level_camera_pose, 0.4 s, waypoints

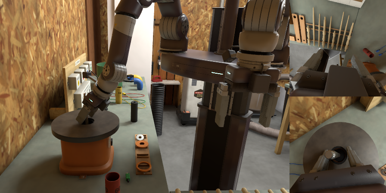R -212 350 771, -53 82 21, 36 -1 93, 56. L 229 207 460, 0 100 -1, -100 0 -5, 94. Base. Camera 541, 1 32 95, 100 -3 0
R447587443447582521536499593056 L557552365500600499400500495094 B500500500

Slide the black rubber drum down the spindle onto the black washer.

R460574440449583521538500592056
